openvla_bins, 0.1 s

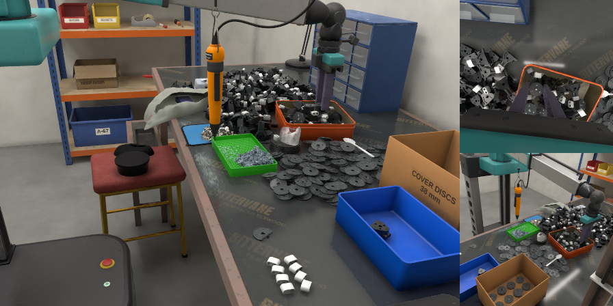R 295 -157 1246, -1 90 44, 19 43 -88, 36. Camera 1196, 2 -90 -43

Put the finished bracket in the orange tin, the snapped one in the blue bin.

128 128 128 128 128 128 94
